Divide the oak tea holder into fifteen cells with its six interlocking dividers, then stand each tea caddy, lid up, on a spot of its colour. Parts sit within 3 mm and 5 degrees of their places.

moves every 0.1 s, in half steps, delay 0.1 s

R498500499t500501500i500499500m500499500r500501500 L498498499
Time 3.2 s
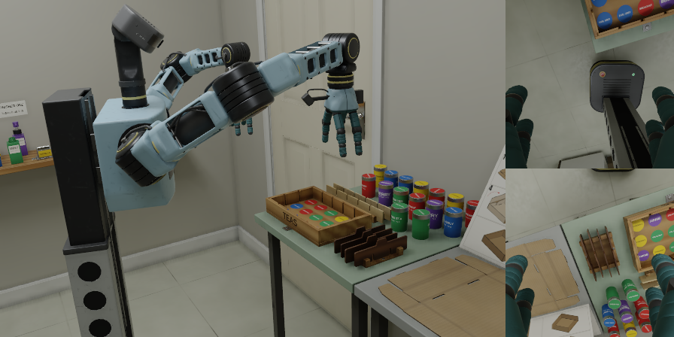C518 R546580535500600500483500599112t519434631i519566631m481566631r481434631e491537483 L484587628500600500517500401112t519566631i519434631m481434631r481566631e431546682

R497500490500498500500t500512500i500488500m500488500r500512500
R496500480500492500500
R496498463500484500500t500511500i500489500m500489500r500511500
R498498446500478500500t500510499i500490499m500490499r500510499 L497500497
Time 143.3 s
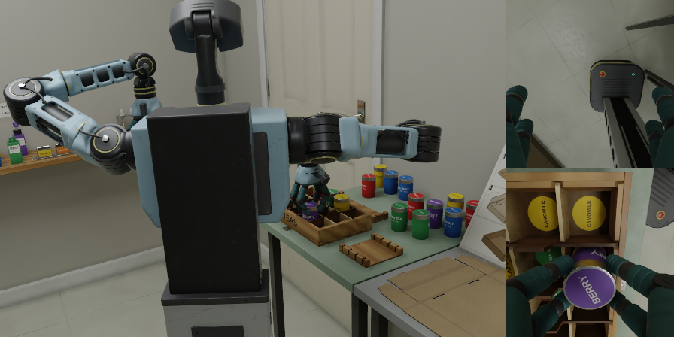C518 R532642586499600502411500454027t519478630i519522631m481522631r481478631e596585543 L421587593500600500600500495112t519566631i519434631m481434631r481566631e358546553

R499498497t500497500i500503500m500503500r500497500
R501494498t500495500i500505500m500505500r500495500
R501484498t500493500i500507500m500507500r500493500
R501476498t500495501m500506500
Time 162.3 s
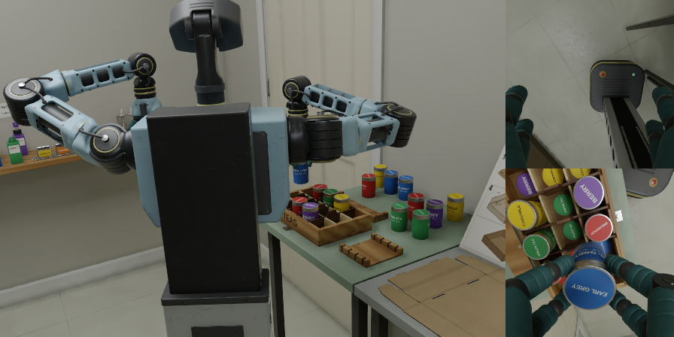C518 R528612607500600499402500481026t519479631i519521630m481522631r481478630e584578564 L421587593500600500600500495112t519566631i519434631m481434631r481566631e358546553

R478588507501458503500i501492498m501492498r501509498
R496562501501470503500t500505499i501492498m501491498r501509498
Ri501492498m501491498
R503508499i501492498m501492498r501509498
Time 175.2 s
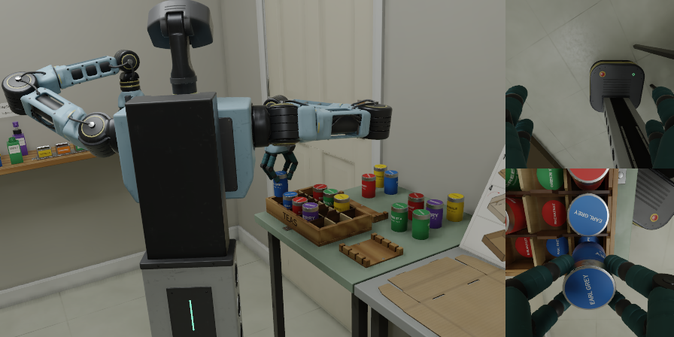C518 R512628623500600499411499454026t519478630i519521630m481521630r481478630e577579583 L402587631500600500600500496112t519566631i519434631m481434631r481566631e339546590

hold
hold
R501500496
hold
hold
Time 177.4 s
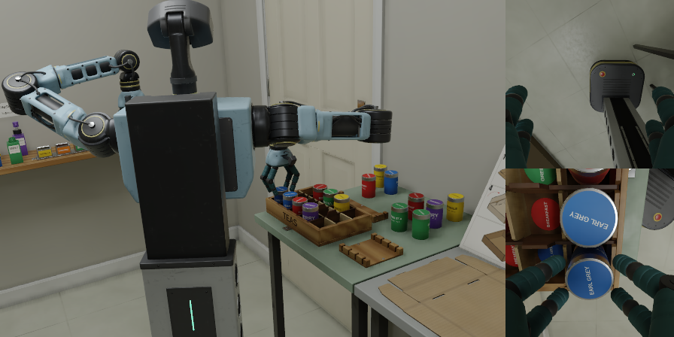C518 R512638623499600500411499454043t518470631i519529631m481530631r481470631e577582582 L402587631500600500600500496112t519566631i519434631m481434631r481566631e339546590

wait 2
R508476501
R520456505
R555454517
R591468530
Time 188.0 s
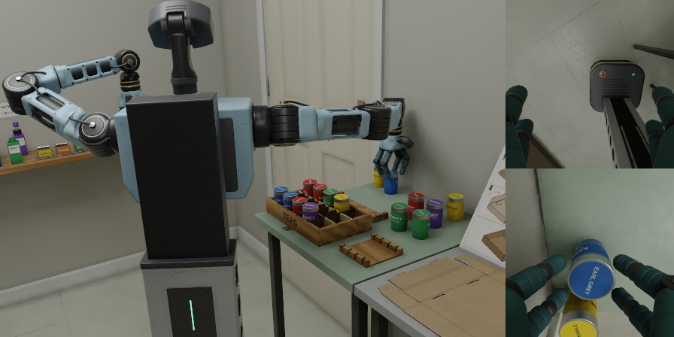C518 R609642653500600500411500454040t519472631i519528631m481529631r481471631e576580584 L402587631500600500600500496112t519566631i519434631m481434631r481566631e339546590

Rt500504500i500496500m500496500r500504500
Rt500503500i500496500m500496500r500504500
Rt500501500i500500501m500499500r500501500
Rt500506498i500491498m500491498r500509498
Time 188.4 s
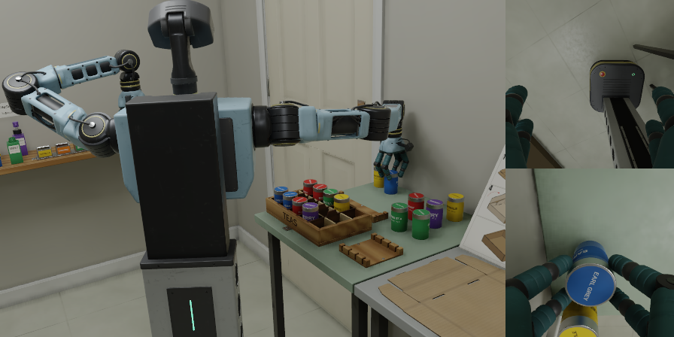C518 R609643653500600500411500454032t519477631i519525631m481525631r481476631e576581584 L402587631500600500600500496112t519566631i519434631m481434631r481566631e339546590

Rt500512496i500483495m500483495r500517495
R497494497t500512496i500482494m500482494r500518494
R495470496t500510497i500485495m500485495r500514495
R487442494t500508498i500488496m500487496r500512496
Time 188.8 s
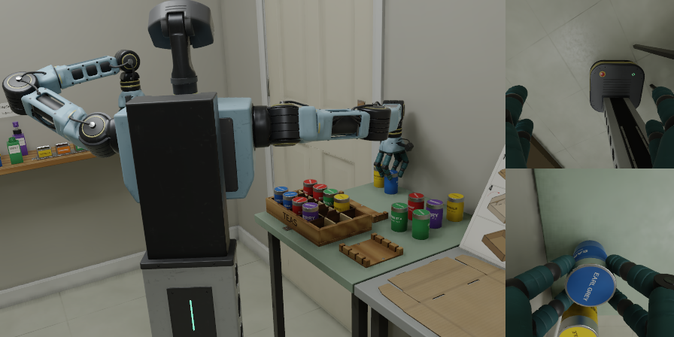C518 R609643653500600500411500454027t519479630i519522630m481523630r481479630e576580584 L402587631500600500600500496112t519566631i519434631m481434631r481566631e339546590

R468412489t500507498i500489497m500488497r500510497
R445396483
R418398474t499507498i500488496m500487496r500511496
R399410469t499508498i500487496m500486496r500513496
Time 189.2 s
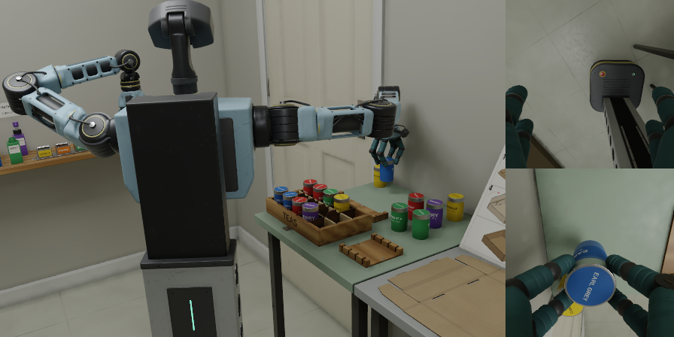C518 R603629652501600501411501454027t519479630i519522630m481523631r481478630e578577580 L402587631500600500600500496112t519566631i519434631m481434631r481566631e339546590

R385430464
R375446463
R371460462i500488496m500487496r500512496
R366474460t499507498
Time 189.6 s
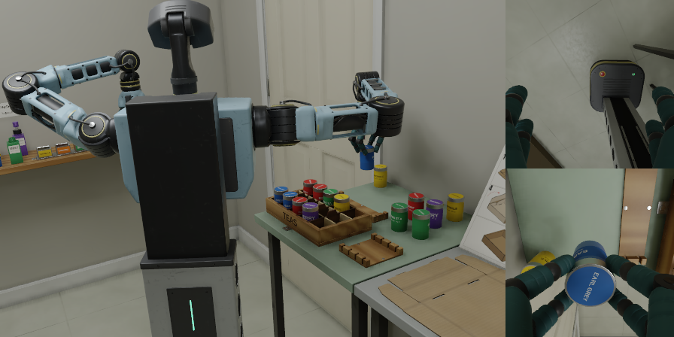C518 R584617646501600501411502454027t519479630i519522630m481523631r481478630e581573571 L402587631500600500600500496112t519566631i519434631m481434631r481566631e339546590

R366484460i500489496m500488496r500511496
R364492459
R364496459497498503500r500511497
R362498458t500507498m500487496
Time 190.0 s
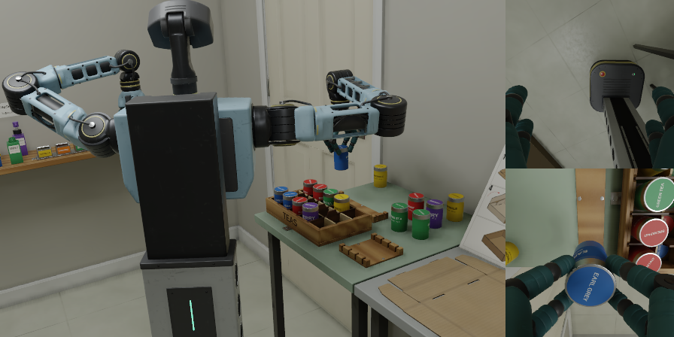C518 R561614640501600501411502454027t519479630i519522630m481523630r481478630e582572567 L402587631500600500600500496112t519566631i519434631m481434631r481566631e339546590

R362500458i500488496r500512496
R364502459e493504540
R371514462e491506545
R385528464
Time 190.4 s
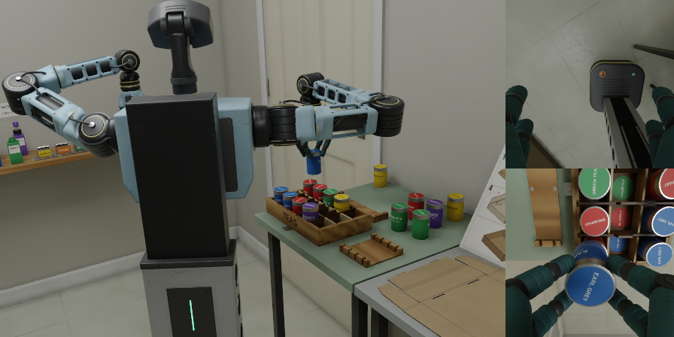C518 R538614633501600501412501453027t519479630i519522630m481523630r481478630e581573571 L402587631500600500600500496112t519566631i519434631m481434631r481566631e339546590

R422552475
R460566486
R487554494
R499528497
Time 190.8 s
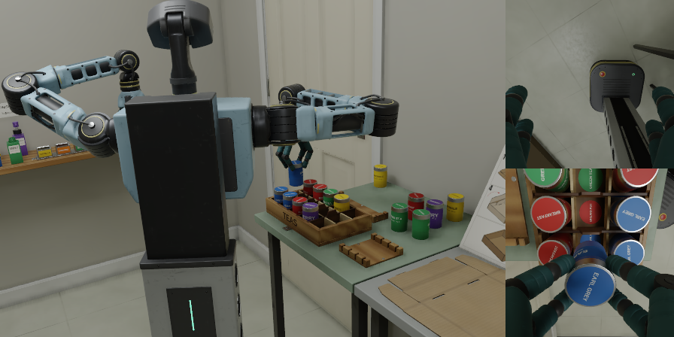C518 R525623630500600500412500453027t519479630i519522630m481523630r481478630e579575576 L402587631500600500600500496112t519566631i519434631m481434631r481566631e339546590

hold
Rt499504499i501493498m501491498r501507498
hold
R499502497i501492498r501508498
R499522497t499505499i501491498m501490497r501509498
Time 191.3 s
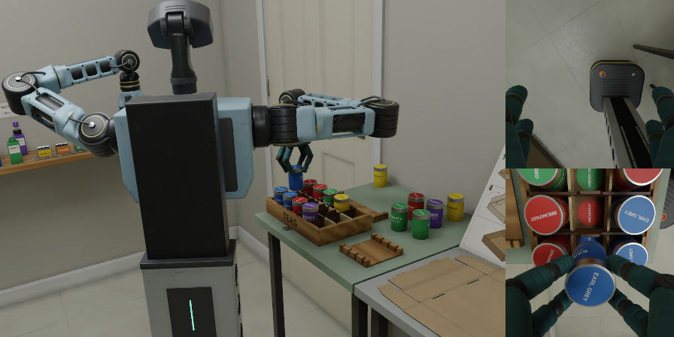C518 R525625630500600500412500453028t519479630i519522630m481523631r481478630e579576576 L402587631500600500600500496112t519566631i519434631m481434631r481566631e339546590

R499546497503502499500i501491498m501490497
R498568499m501490497r501509497
R499578497t500507498i501490497m501489497r501511497
R499564497i501489496m501487496r501512496
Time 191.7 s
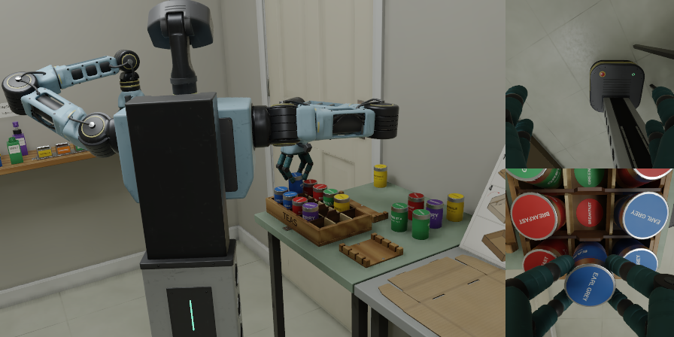C518 R525634630500600501411500454028t519478631i519522630m481523630r481478630e579577576 L402587631500600500600500496112t519566631i519434631m481434631r481566631e339546590

R499542497t500506498i500491497m500490497r501510497
R499518497t500502499i500497499m500497499r500503499
Rt500498500i500501500m500501500r500499500
R501498498t500496500i500503500m500503500r500497500
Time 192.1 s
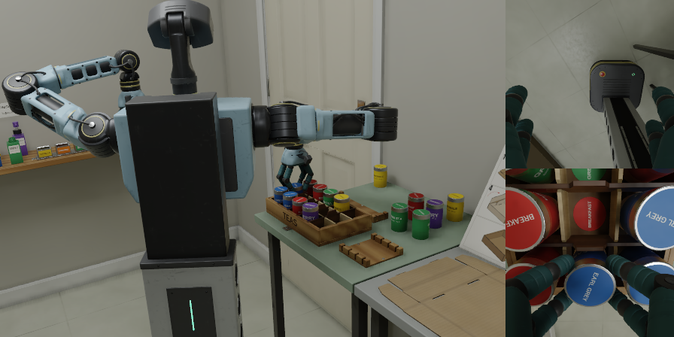C518 R525641630500600501411500454028t519478630i519522630m481523630r481478630e579580576 L402587631500600500600500496112t519566631i519434631m481434631r481566631e339546590

R501494498t499499500i500501500m500501500r500499500
R501484498t499498500i500503500m500503500r500497500
R499476497t500495500i500505500m500505500r500495500
R499478497
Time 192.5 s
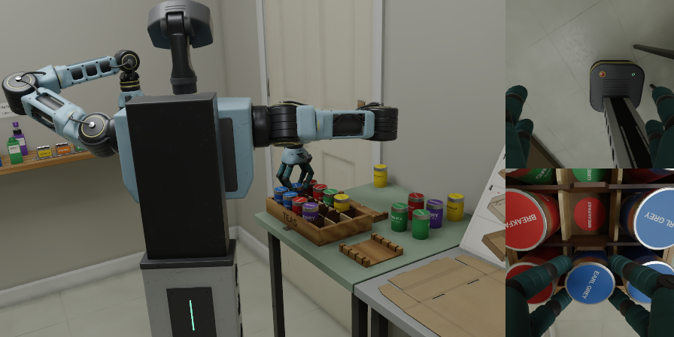C518 R525639630500600501411500454034t518475630i519525630m481526630r481475631e579579576 L402587631500600500600500496112t519566631i519434631m481434631r481566631e339546590

Rt500496501i500503501
Ri500502501m500501501
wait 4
R501500498
hold
hold
R506478500
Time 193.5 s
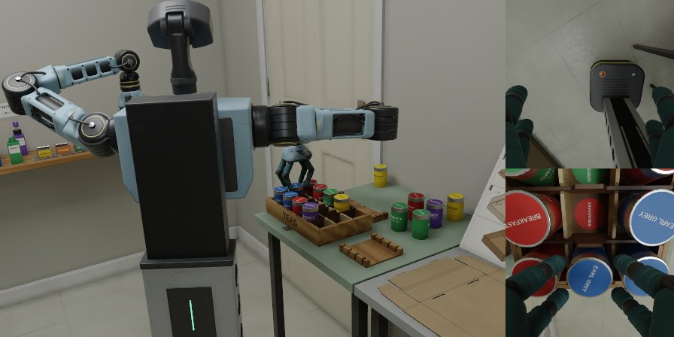C518 R525637630500600501411500454043t518470631i519530631m481530631r481471631e579579576 L402587631500600500600500496112t519566631i519434631m481434631r481566631e339546590

R516456501500502500500
R551446505500514500500
R584456508500528500500
R612472512500538500500
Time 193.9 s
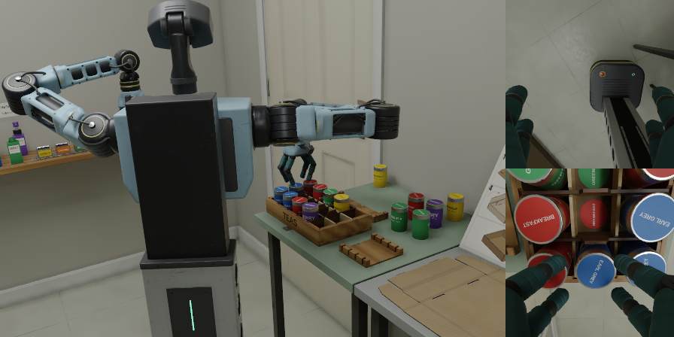C518 R528632630500600501410500456043t518470631i519530631m481530631r481471631e580577574 L402587631500600500600500496112t519566631i519434631m481434631r481566631e339546590

R624486514500542500500
R629494513500544500500
R629498513500544500500
R627498512501544498500
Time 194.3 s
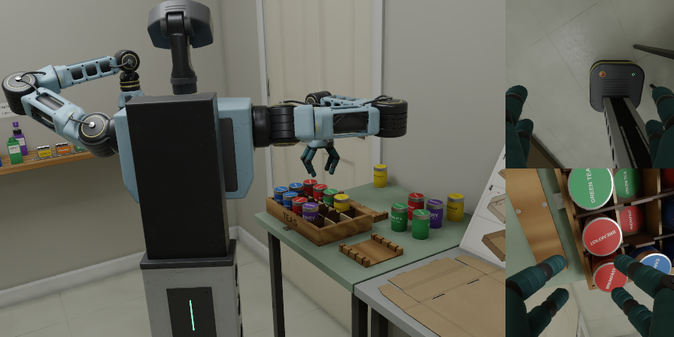C518 R548629633499600501402499478043t518470631i519530631m481530631r481471631e582573564 L402587631500600500600500496112t519566631i519434631m481434631r481566631e339546590

R627500512501542498500
R626500514501542498500
R626500514501544498500
R626502514499544497500
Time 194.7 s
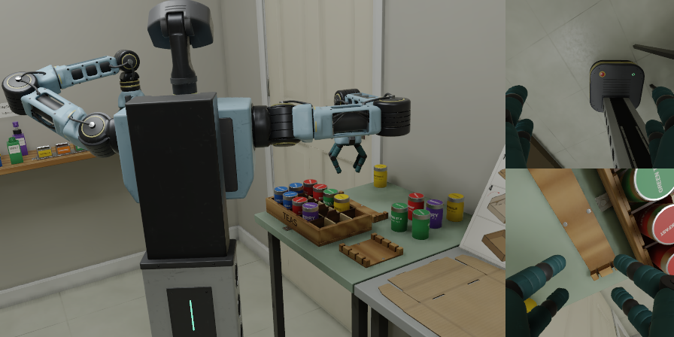C518 R571628635499600501400499504043t518470631i519530631m481530631r481471631e582571559 L402587631500600500600500496112t519566631i519434631m481434631r481566631e339546590

R627504512499544497500
R627506512501542498500
R626510514501542498500
R624514514501544498500
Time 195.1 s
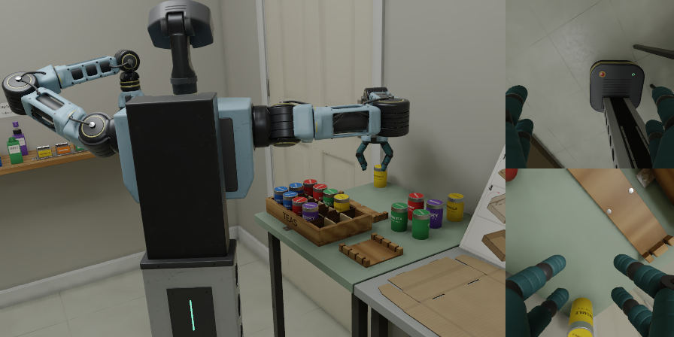C518 R593629638499600500404499529043t518470631i519530631m481530631r481471631e582572562 L402587631500600500600500496112t519566631i519434631m481434631r481566631e339546590

R620520514499544497500e490518560
R604524513499544496500e487514563
R581528511499540496500
R547520506499528496500
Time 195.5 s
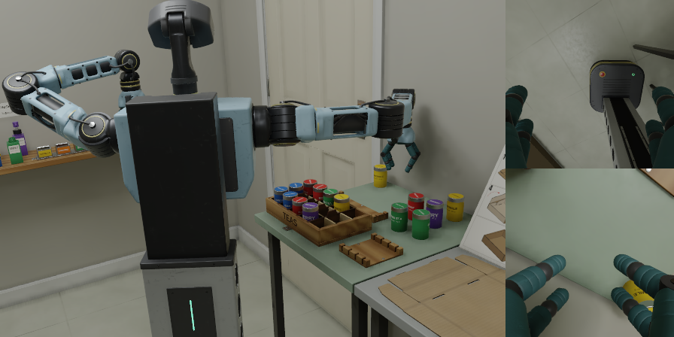C518 R614632640498600500415499553043t518470631i519530631m481530631r481471631e581575571 L402587631500600500600500496112t519566631i519434631m481434631r481566631e339546590

hold
hold
hold
hold
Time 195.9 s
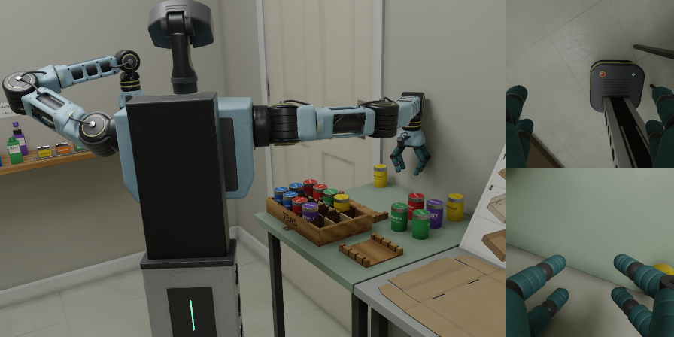C518 R620635641500600500422500563043t518470631i519530631m481530631r481471631e579576576 L402587631500600500600500496112t519566631i519434631m481434631r481566631e339546590

hold
hold
hold
R496498501
hold
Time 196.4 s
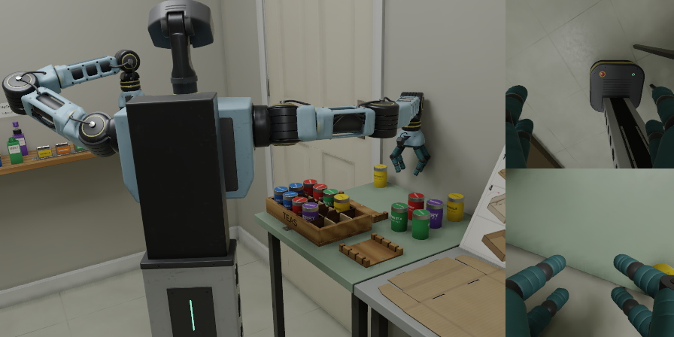C518 R620635641500600500422500563043t518470631i519530631m481530631r481471631e579576576 L402587631500600500600500496112t519566631i519434631m481434631r481566631e339545590

hold
hold
hold
B503502500
B513508500
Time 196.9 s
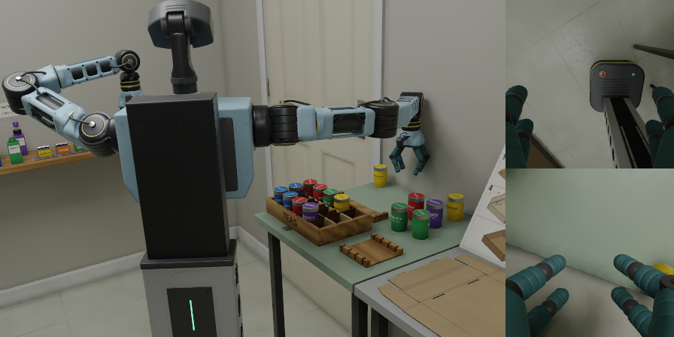C518 R620635641500600500422500563043t518470631i519530631m481530631r481471631e579576576 L402587631500600500600500496112t519566631i519434631m481434631r481566631e339545590

B527516501
R494498504500500500500 B540524502
B547529502
B549530501
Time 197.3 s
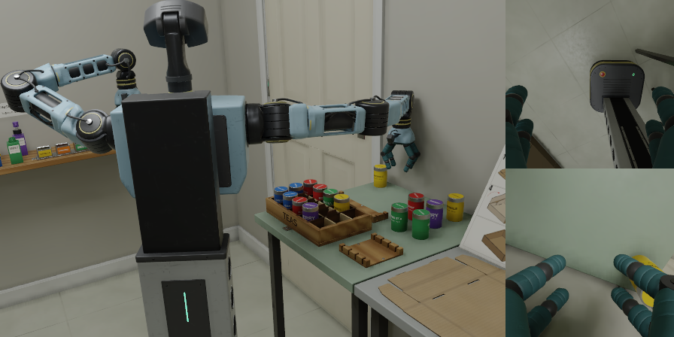C518 R613635653500600500422500563043t518470631i519530631m481530631r481471631e574576586 L396587642500600500600500496112t519566631i519434631m481434631r481566631e333546599

B544527501
R503498492 B535521501
B521513501
hold
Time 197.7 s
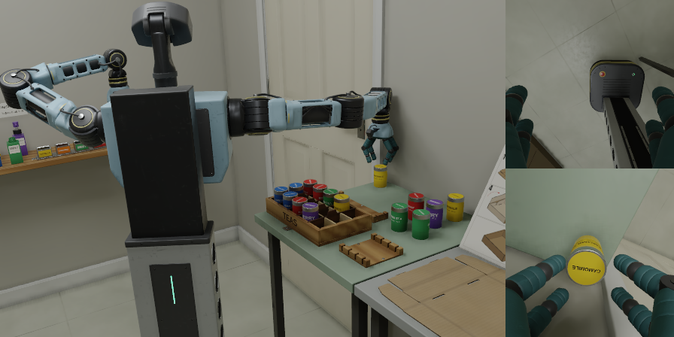C518 R603635673500600500422500562043t518470631i519530631m481530631r481471631e564576605 L385588661500600499600500496112t519566631i519434631m481434631r481566631e323546618

hold
hold
hold
hold
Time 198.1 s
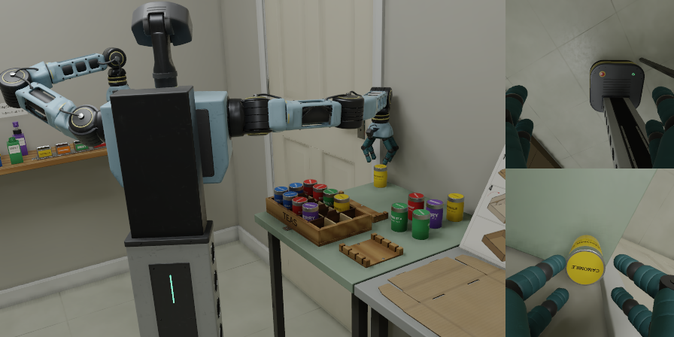C518 R603635671500600501422499562043t518470631i519530631m481530631r481471631e563576607 L385587659500600500600500496112t519566631i519434631m481434631r481566631e321546619

hold
hold
hold
hold
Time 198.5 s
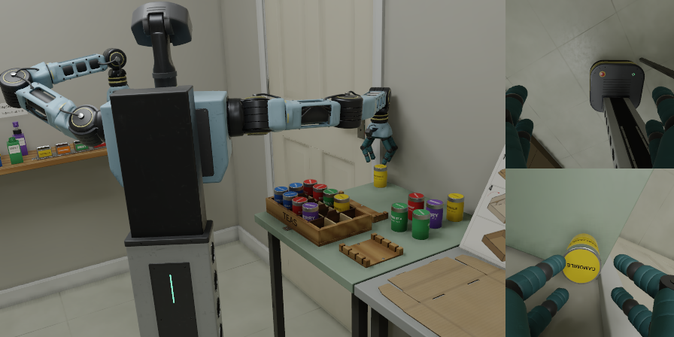C518 R603635673500600500422500562043t518470631i519530631m481530631r481471631e562576607 L385587661500600500600500496112t519566631i519434631m481434631r481566631e322546620

hold
hold
R503504492
R507512486500502500500
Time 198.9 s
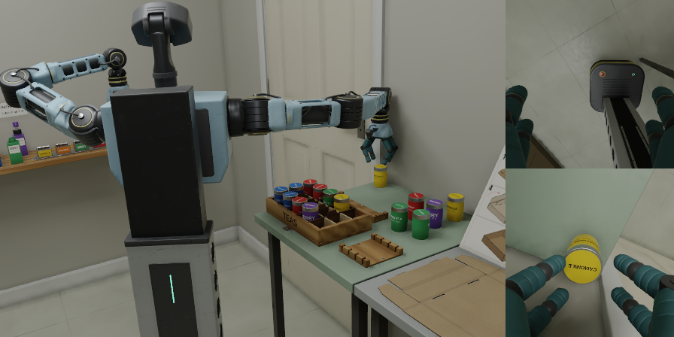C518 R603635672500600500422500562043t518470631i519530631m481530631r481471631e562576607 L385587661500600500600500496112t519566631i519434631m481434631r481566631e322545620

R507524486
R503530491
R499534496
R499532497t500505500i500495500m500495500r500504501
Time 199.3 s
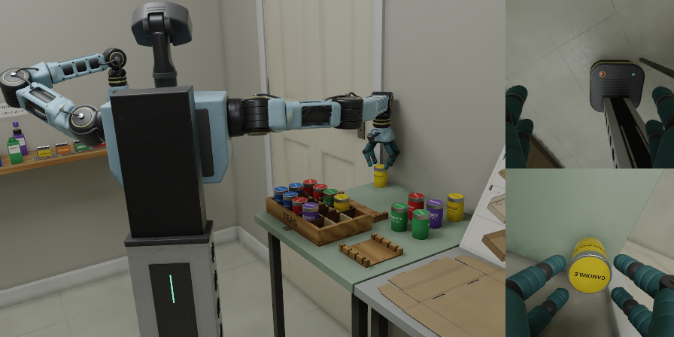C518 R604639671500600500422500563043t518470631i519530631m481530631r481471631e562577607 L385587660500600500600500496112t519566631i519434631m481434631r481566631e322546620

R498524499
Rt500506500i500495500m500494500
R498504499t500504500i500495500m500495500r500505500
Rt500506499i500491498m500491498r500509498
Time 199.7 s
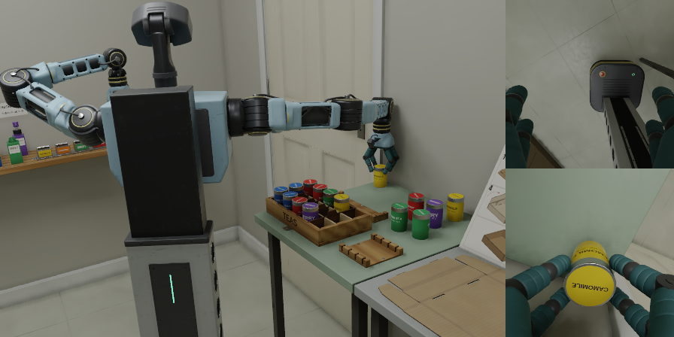C518 R604644671500600500422500563033t518476631i519525631m481525631r481474631e562579607 L385587661500600500600500496112t519566631i519434631m481434631r481566631e322545620

Rt500512496i500482494m500482494r500518494
Rt500510496i500485495m500485495r500515495
Rt500507498i500490497m500489497r500510497
Rt500505499i500492498m500492498r500507498
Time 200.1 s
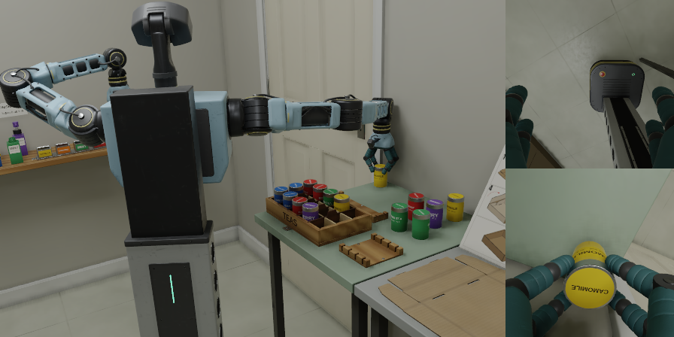C518 R604644671500600500422500563027t519479630i519522630m481522631r481478630e562579608 L385587661500600500600500496112t519566631i519434631m481434631r481566631e322546620

Rt500504499i500493498
R497496497m500493498r500506498
Ri500494499
hold
R499496497i500494498
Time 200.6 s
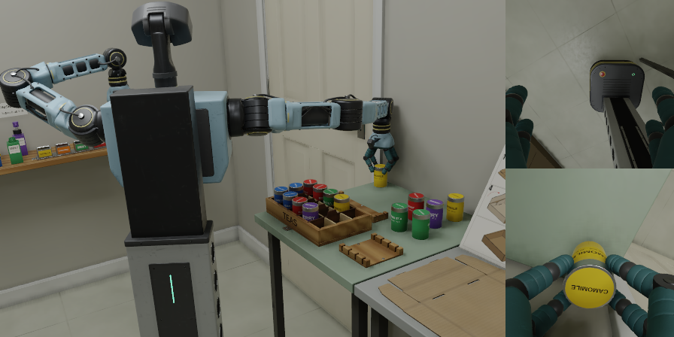C518 R604644671500600500422500563028t519478631i519522631m481522631r481478630e562579607 L385587661500600500600500496112t519566631i519434631m481434631r481566631e322545620

hold
hold
hold
R497476497i500492498m500492498r500507499
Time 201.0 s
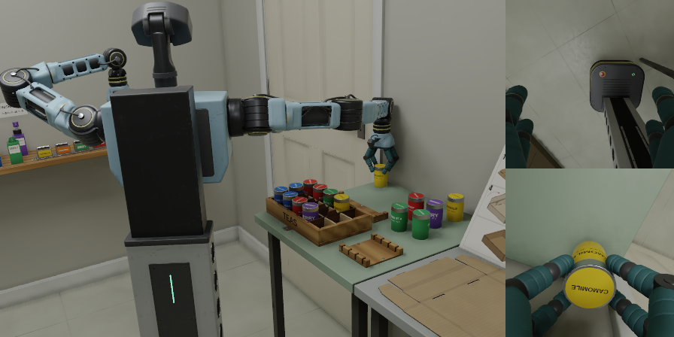C518 R604644671500600500422500563028t519478631i519522630m481522631r481478630e562579607 L385587661500600500600500496112t519566631i519434631m481434631r481566631e322545620

R497452497
R497418497
R499400497
R496400499t500506498i500491498m500490497r500509497
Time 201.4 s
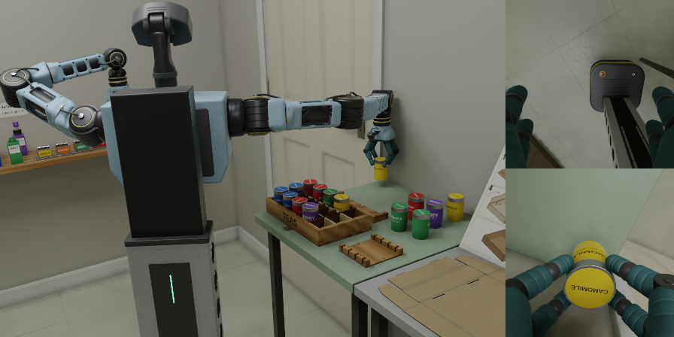C518 R604635671500600500422500563028t519478631i519522630m481522631r481478631e563577606 L385587661500600500600500496112t519566631i519434631m481434631r481566631e322546620

R498418499t500507498i500490497r500510497
R497448497i500489497m500488496r500511496
R499474497r500510497
hold
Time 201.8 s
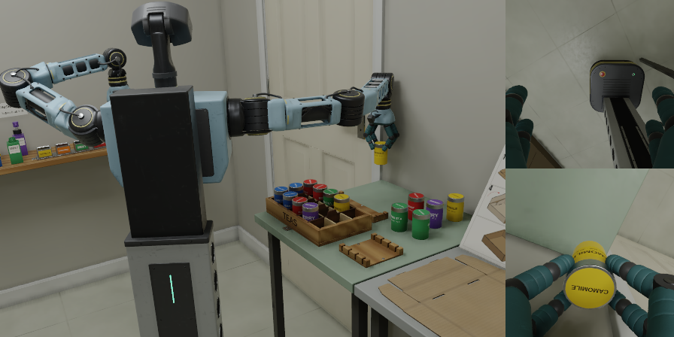C518 R604622671500600500422500563027t519478630i519522630m481521631r481478630e563574606 L385587661500600500600500496112t519566631i519434631m481434631r481566631e322545620

hold
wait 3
R496500499
hold
hold
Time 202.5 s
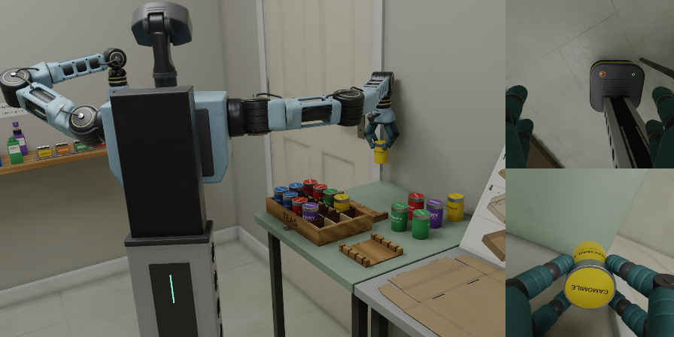C518 R604622671500600500422500563027t519478630i519522630m481521631r481478630e563573606 L385587661500600500600500496112t519566631i519434631m481434631r481566631e322545620

hold
hold
B495497500
B487493500
B477487500
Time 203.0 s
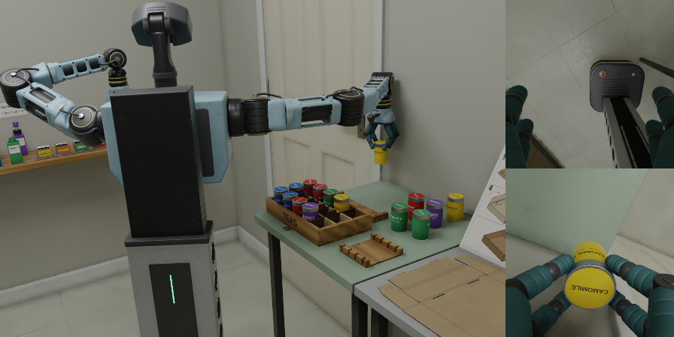C518 R604622670500600500422500563027t519478630i519522630m481521631r481478630e563574606 L385588660500600499600500496112t519566631i519434631m481434631r481566631e322545619

B467482499
B458477499
B452474499
B446471500
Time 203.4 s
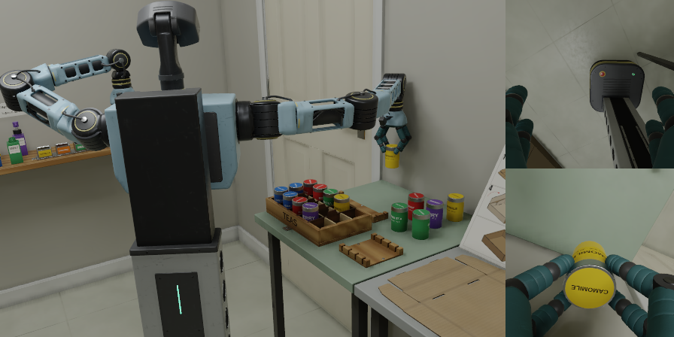C518 R612622655500600500423500563027t519478630i519522630m481521631r481478630e570573592 L393587645500600500600500496112t519566631i519434631m481434631r481566631e328546606

B442468499
R498498499t499505499i501491498m501491497r501508498 B439466499
Rt499504499i501493498m501493498r501506498 B438466499
Ri501493498m501493498r501506498 B438466500
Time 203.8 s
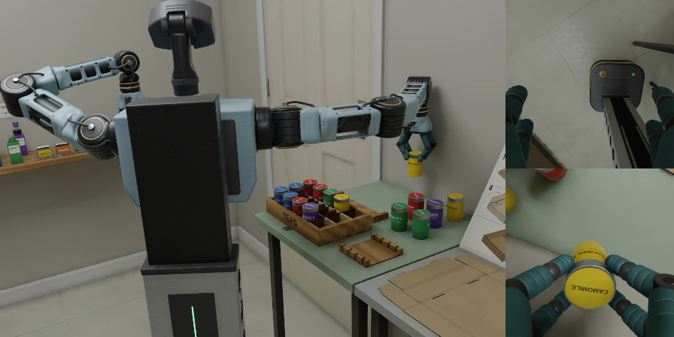C518 R624622630500600500423500564028t519478630i519522631m481521631r481478631e582573569 L405587621500600500600500496112t519566631i519434631m481434631r481566631e340546583

Ri501493498m501492498r501507498 B440468499
Rt500506498i501491497m501490497r501509497 B444470499
Rt500507498i501490497m501489496r501510497 B450473499
Ri501490497m501489496r501510497 B457476500
